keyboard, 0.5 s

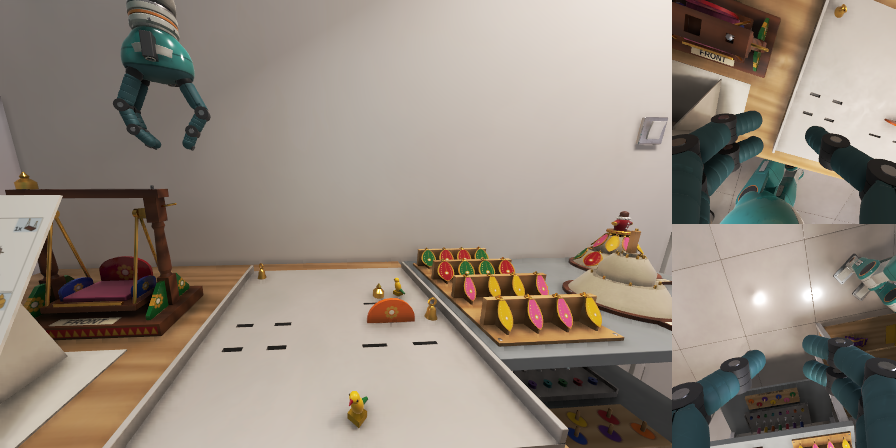R 466 -42 -207, 0 100 2, -100 0 9, 29, tips 0 -24 145, 12 23 146, -12 23 147. L -272 -63 387, 0 100 0, 95 0 32, 33, tips 0 26 146, 12 -25 146, -12 -24 146. Base. Head 46 11. Camera 286, 0 20 98, 100 0 0

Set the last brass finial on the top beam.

L> d105 f55 w16 q8
